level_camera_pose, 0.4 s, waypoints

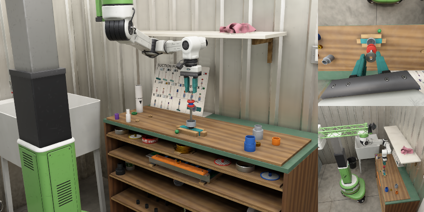R 147 370 1667, 0 100 0, -85 0 52, 31. Base. Camera 607, -1 26 97, 100 3 0
R537592667500600500415500552031 B500500500

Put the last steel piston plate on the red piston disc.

R537595667500600500415500552000
